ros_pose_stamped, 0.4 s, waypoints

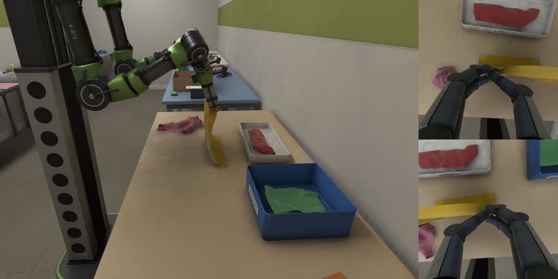R 508 -124 242, 31 0 -95, 0 -100 0, 0, tips 0 -7 145, 12 2 145, -12 3 146. L 507 113 242, 30 0 -95, 0 -100 0, 0, tips 0 7 145, 12 -4 146, -12 -5 146. Base. Camera 442 -1074 524, 5 91 -40, 100 -5 0
right_pose: {position: {x: 0.5077, y: -0.1243, z: 0.2416}, orientation: {x: 0.988, y: 0.002, z: 0.156, w: 0.000}}
right_gripper: {position: 0.0000}
right_thumb: {thumb_x: 0.0000, thumb_y: -0.0071, thumb_z: 0.1447}
right_index: {index_x: 0.0115, index_y: 0.0024, index_z: 0.1453}
right_middle: {middle_x: -0.0115, middle_y: 0.0034, middle_z: 0.1459}
left_pose: {position: {x: 0.5065, y: 0.1134, z: 0.2420}, orientation: {x: -0.988, y: -0.001, z: -0.154, w: 0.000}}
left_gripper: {position: 0.0000}
left_thumb: {thumb_x: 0.0000, thumb_y: 0.0074, thumb_z: 0.1448}
left_index: {index_x: 0.0115, index_y: -0.0042, index_z: 0.1461}
left_middle: {middle_x: -0.0115, middle_y: -0.0049, middle_z: 0.1457}
base: {forward: 0.0000, left: 0.0000, turn_left: 0.000}

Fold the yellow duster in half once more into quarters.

right_pose: {position: {x: 0.4594, y: -0.1239, z: 0.1930}, orientation: {x: 0.993, y: 0.001, z: 0.118, w: 0.000}}
right_gripper: {position: 0.0005}
right_thumb: {thumb_x: 0.0000, thumb_y: 0.0192, thumb_z: 0.1285}
right_index: {index_x: 0.0115, index_y: -0.0164, index_z: 0.1350}
right_middle: {middle_x: -0.0115, middle_y: -0.0166, middle_z: 0.1348}
left_pose: {position: {x: 0.4587, y: 0.1134, z: 0.1937}, orientation: {x: -0.993, y: -0.001, z: -0.116, w: -0.001}}
left_thumb: {thumb_x: 0.0000, thumb_y: -0.0198, thumb_z: 0.1280}
left_index: {index_x: 0.0115, index_y: 0.0164, index_z: 0.1339}
left_middle: {middle_x: -0.0115, middle_y: 0.0154, middle_z: 0.1345}
base: {forward: -0.0001, left: 0.0002, turn_left: 0.000}
